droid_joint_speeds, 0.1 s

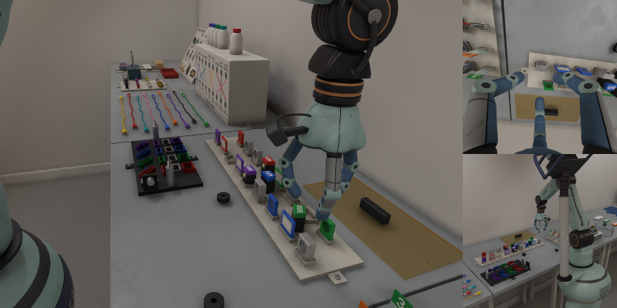R joints 10 19 105 2 49 -77, 452 -78 137, -1 0 -100, 40 92 0, 53, tips 0 -37 147, 29 16 147, -29 16 147. Torso joints 283. Base. Camera 185 -399 393, 32 84 -43, 94 -35 3

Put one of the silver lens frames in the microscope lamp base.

[0.00, 0.26, -0.03, 0.11, -0.16, 0.19, 0.83, 0.000, 0.157, -0.040, -0.160, -0.097, -0.070, 0.160, -0.097, -0.070, 0.000, 0.000, 0.000, 0.00]
